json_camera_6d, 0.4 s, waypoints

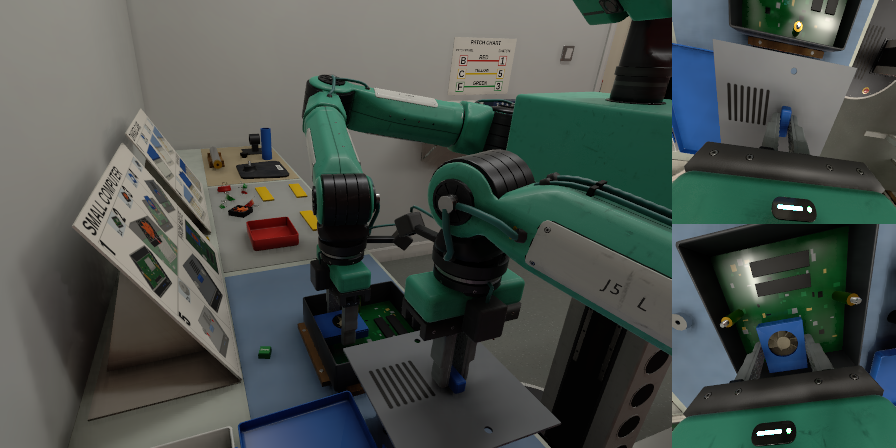R 7 157 625, -1 92 40, 34 38 -86, 57. L 127 163 438, -1 92 40, 94 -12 31, 13. Base. Camera 430, 1 -92 -40
{"right": {"position": [0.007, 0.157, 0.625], "rotation": [0.942, -0.121, 0.313, 0.335, 0.378, -0.863], "gripper": 0.057}, "left": {"position": [0.127, 0.163, 0.438], "rotation": [-0.331, -0.384, 0.862, 0.944, -0.121, 0.308], "gripper": 0.013}, "base": [0.000, 0.000, 0.000]}

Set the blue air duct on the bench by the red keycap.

{"right": {"position": [0.007, 0.143, 0.619], "rotation": [0.942, -0.121, 0.313, 0.335, 0.378, -0.863], "gripper": 0.052}, "left": {"position": [0.127, 0.162, 0.438], "rotation": [-0.331, -0.382, 0.863, 0.944, -0.120, 0.309], "gripper": 0.000}, "base": [0.000, 0.000, 0.000]}
